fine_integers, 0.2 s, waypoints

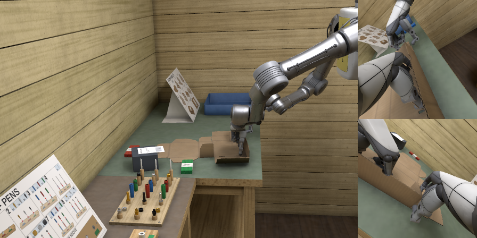R 557 -180 46, 21 3 -98, 97 13 21, 23, tips 15 23 122, 17 78 123, 7 47 80, -11 43 72. L 554 -28 15, 1 -1 -100, -14 99 -1, 70, tips 9 9 132, 17 -107 136, 6 -47 80, -11 -43 72. Base. Camera 499 1900 720, 17 -95 -27, -99 -16 -5
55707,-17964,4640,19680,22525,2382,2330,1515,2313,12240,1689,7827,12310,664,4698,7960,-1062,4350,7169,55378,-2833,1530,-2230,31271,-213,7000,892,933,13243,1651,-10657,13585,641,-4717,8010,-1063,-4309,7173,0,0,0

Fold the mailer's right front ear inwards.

55109,-15500,4525,19649,22604,2395,2285,1573,2313,12244,1693,7804,12279,665,4699,8116,-1061,4350,7178,55235,-2638,565,-2238,31330,27,5282,951,696,13329,1847,-9832,13733,642,-4716,8018,-1064,-4308,7181,-3,10,5
